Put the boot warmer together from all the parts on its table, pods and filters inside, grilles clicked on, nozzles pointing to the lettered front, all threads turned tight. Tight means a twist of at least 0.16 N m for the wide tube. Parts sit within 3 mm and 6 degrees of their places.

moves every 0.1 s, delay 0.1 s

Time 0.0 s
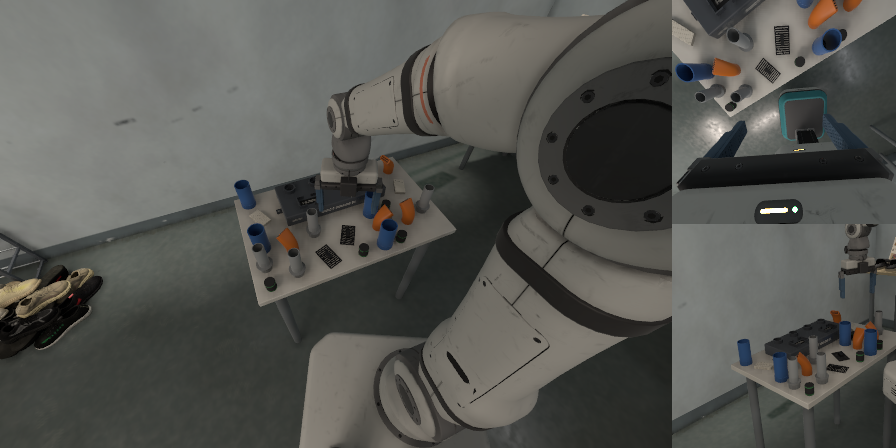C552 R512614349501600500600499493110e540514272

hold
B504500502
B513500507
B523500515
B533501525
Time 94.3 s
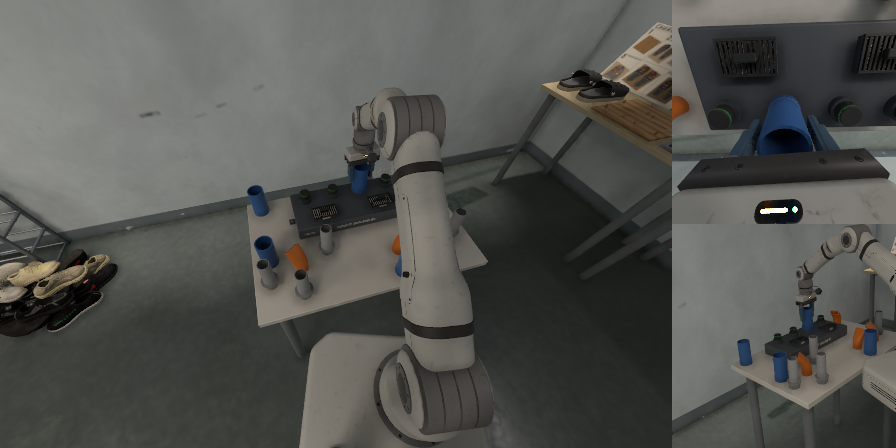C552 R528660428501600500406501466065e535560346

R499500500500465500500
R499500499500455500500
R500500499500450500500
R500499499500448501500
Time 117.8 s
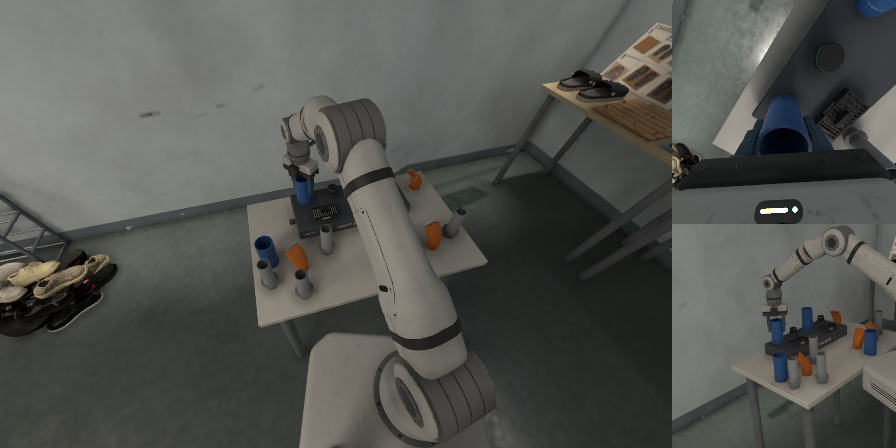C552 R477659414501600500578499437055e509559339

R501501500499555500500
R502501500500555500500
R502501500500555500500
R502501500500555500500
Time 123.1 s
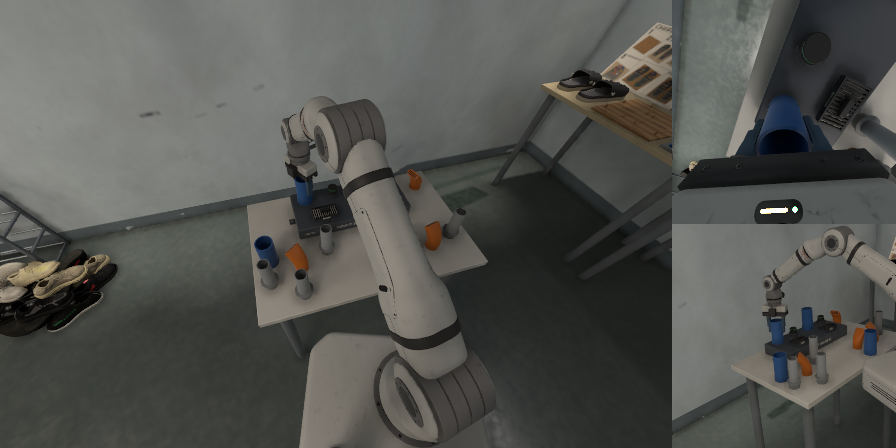C552 R477660414501600500562499422054e509559339

R501500500500555500500
R501500500500548500500
R501500500500541500500
R501500499500537500500
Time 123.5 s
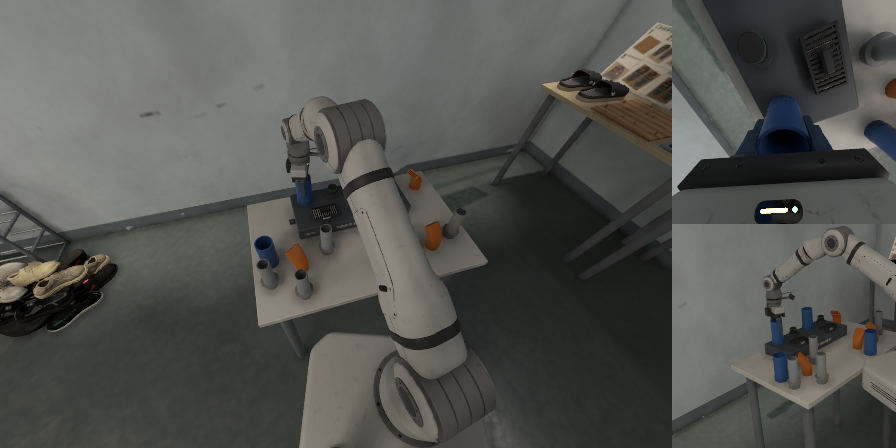C552 R477660414501600500490500401054e509559339

R501500499500534500500
R501500499500530500500
R501500499500524500500
R500500500500515500500
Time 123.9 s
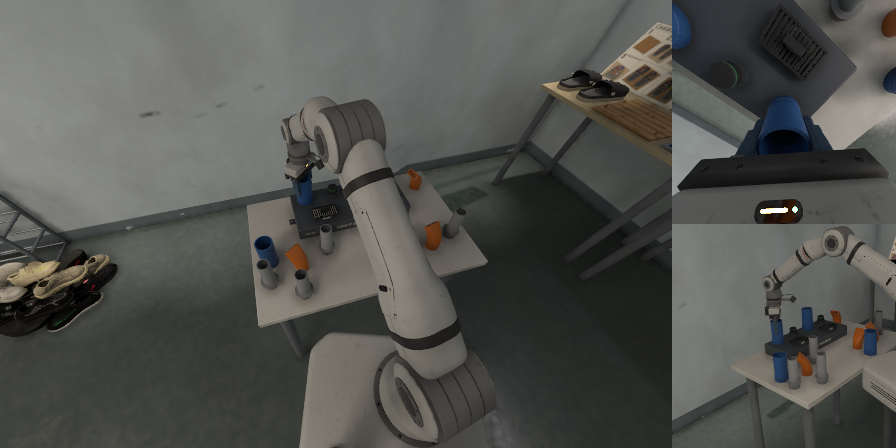C552 R477660414501600500445500417054e509559339

R500500500
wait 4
R500501500
hold
hold
R500501500500502500511
hold
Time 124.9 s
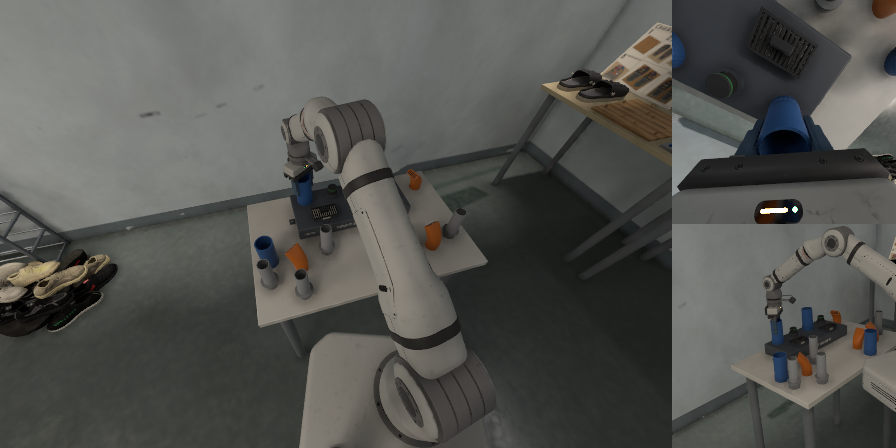C552 R477660414501600500436500423055e509559339

hold
hold
R500495500
R500477500
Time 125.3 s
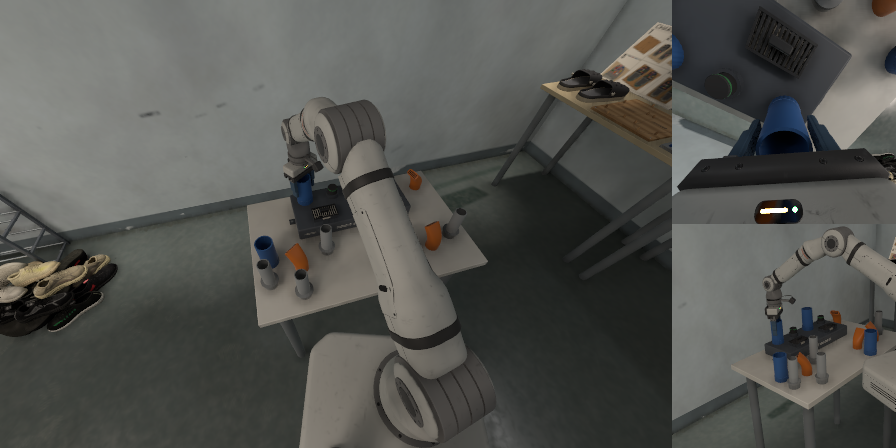C552 R477661414501600500435500424066e509559339

R500458500500497500507
R499447497500482500500
R497448494500466500500
R493457485500458500500
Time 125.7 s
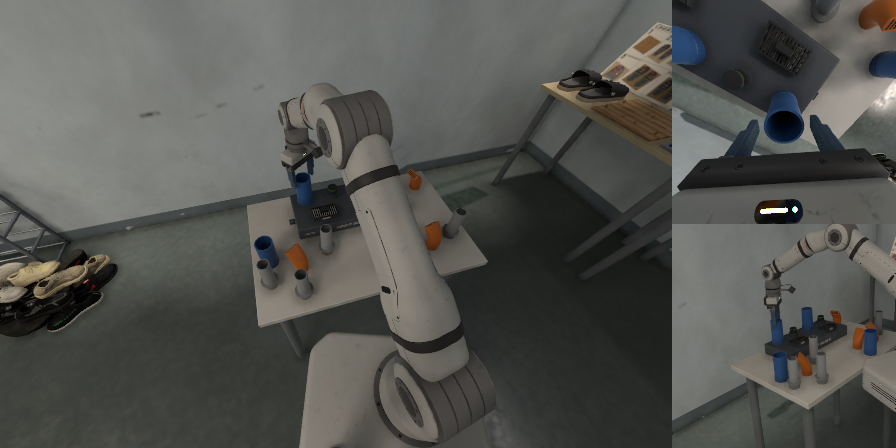C552 R477646414501600500443500418073e511553335

R489469476500455500500
R484484465499451500500
R481497459499449500500
R480508456500447501500
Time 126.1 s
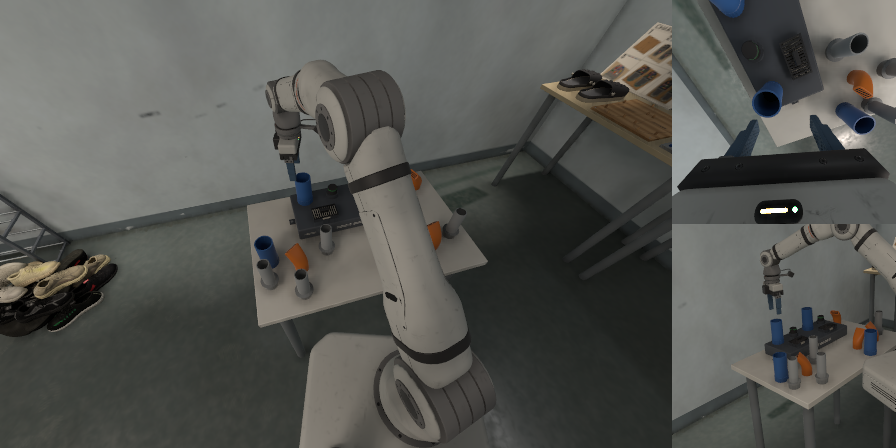C552 R473632404501600500506500400073e511544326

R481515456500446501500
R482520456500446500500
R481522458499446500500
R481523458499446500500
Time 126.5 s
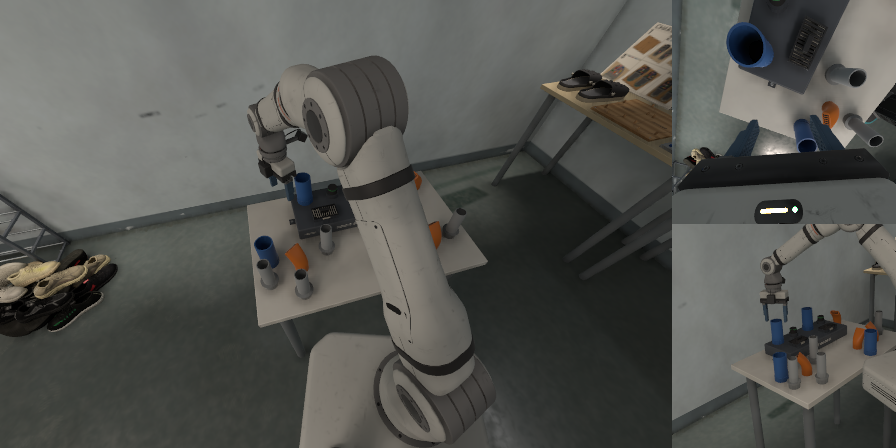C552 R464638386500600500575500434073e508537316

R482523459500446500500
R482524459500446500500
R483525461500448500500
R486525467499454501500
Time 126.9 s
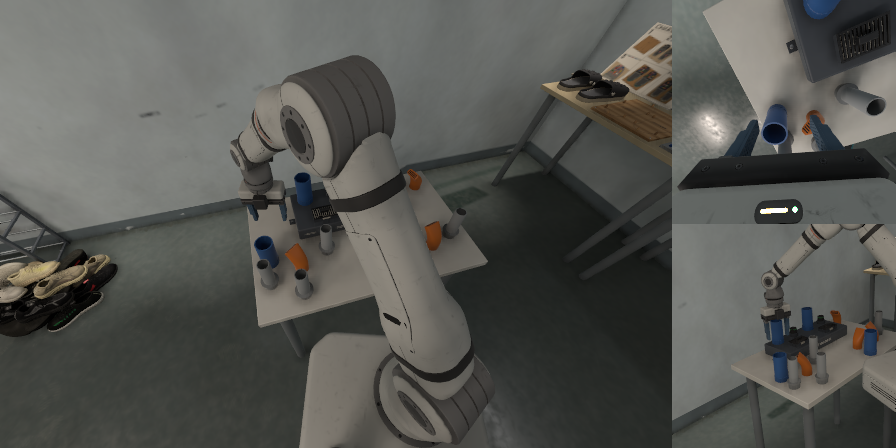C552 R456648368501600500600499509073e503536311

R490521476499464501500
R495512488500480500500
R498504496
hold
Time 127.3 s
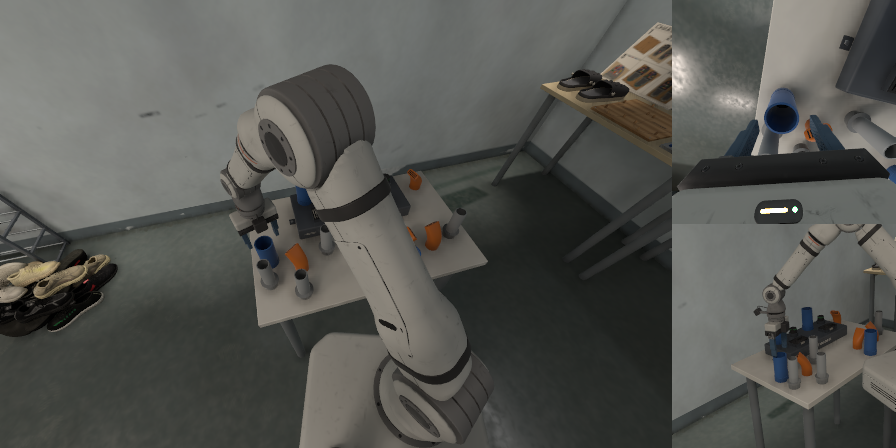C552 R452657358501600499582500558073e499537308

hold
R499513500
R499526500
R499534500
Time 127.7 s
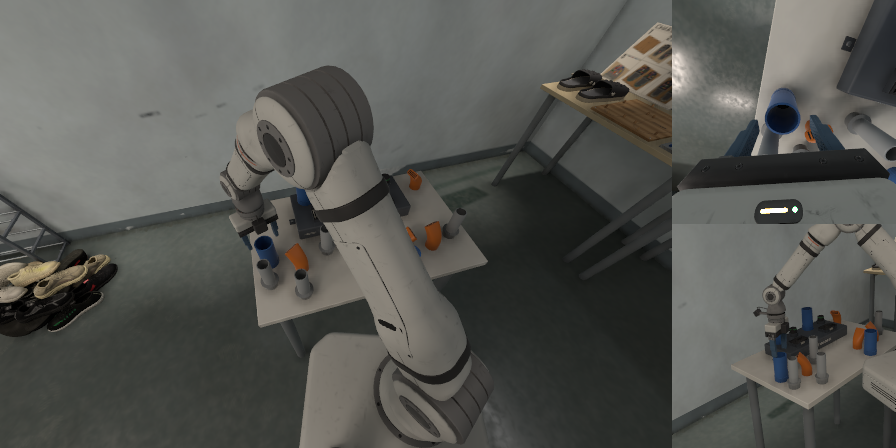C552 R451659358501600499582500558073e498538309

R500532500
R500524500
R500515500
hold
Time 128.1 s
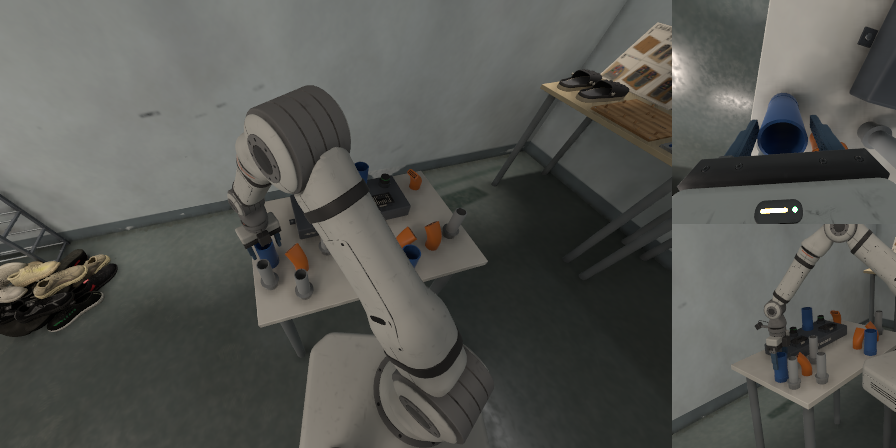C552 R451672358501600499582500558073e493544314

hold
R500500500
R500500500500499500472
hold
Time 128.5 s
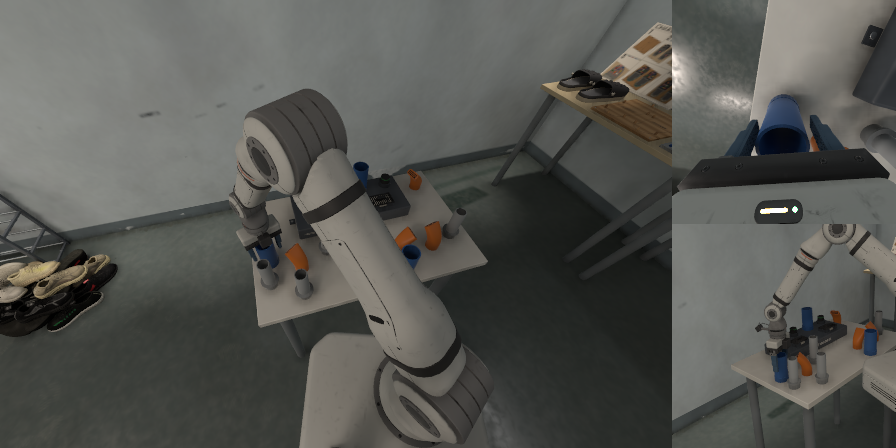C552 R451673358501600499582500558073e492545314

hold
hold
hold
hold
